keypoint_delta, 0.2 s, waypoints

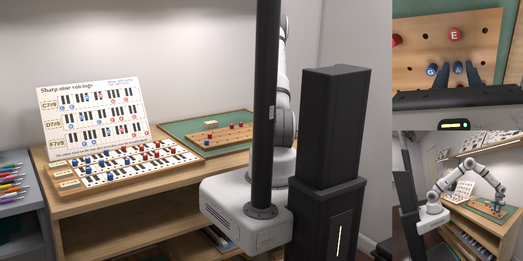R 311 546 1658, 0 100 -1, 88 1 47, 31. Base. Camera 586, -1 33 94, 100 2 0

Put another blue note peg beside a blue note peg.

R500499500527501515473500486 B500500500
